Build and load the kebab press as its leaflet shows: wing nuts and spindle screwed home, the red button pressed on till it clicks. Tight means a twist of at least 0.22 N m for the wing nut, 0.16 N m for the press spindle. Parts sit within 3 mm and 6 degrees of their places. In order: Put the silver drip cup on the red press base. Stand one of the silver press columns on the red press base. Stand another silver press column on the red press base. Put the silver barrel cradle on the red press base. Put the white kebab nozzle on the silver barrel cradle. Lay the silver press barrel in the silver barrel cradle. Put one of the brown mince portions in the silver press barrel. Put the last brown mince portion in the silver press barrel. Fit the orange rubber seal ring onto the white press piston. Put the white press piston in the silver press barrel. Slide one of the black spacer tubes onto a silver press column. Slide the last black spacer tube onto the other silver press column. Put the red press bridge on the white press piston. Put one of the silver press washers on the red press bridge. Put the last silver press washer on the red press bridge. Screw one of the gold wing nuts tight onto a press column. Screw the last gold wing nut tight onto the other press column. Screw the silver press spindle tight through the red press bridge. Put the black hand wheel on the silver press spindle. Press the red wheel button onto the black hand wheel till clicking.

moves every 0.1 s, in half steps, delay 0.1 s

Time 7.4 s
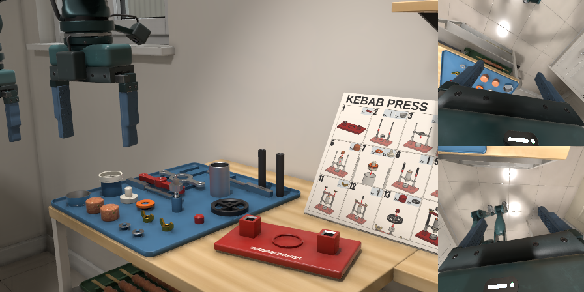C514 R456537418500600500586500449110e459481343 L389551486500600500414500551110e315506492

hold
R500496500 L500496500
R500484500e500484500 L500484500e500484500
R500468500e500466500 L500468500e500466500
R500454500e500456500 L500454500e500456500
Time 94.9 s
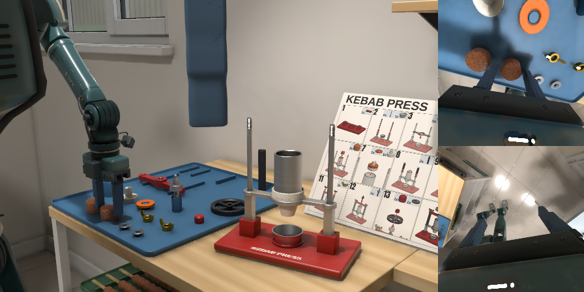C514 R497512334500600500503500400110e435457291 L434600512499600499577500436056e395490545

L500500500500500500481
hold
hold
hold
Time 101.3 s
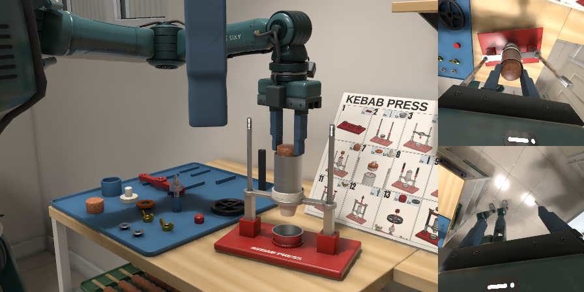C514 R497512334500600500503500400110e435457291 L530557470499600500567500426041e472509517

hold
hold
hold
hold
L500486500
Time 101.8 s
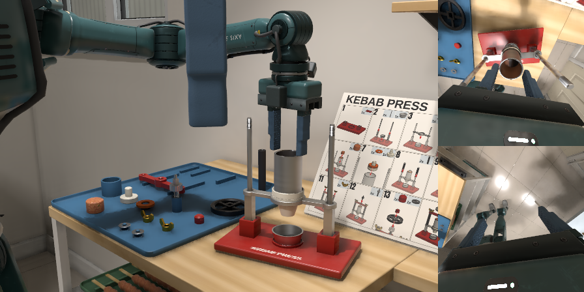C514 R497512334500600500503500400110e435457291 L530557470499600501567501426052e472509516

L499470501
L496454507
L491448516
L483464533
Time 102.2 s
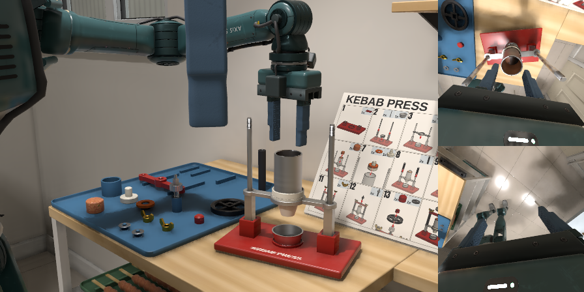C514 R497512333500600500503500400110e435457291 L530551471499600501567501426052e472506517

L473490552500498500504e462490544
L460518572
L450536588500496500500
L448544596
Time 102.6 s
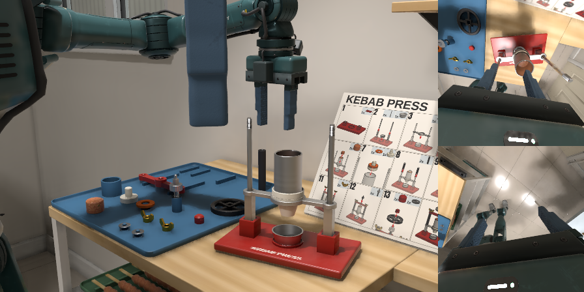C514 R497512333500600500503500400110e435457291 L524548482499600501568501427056e465504525

L448544599500496500500
L446544598500496500500
L443546598500496500500
L442546596
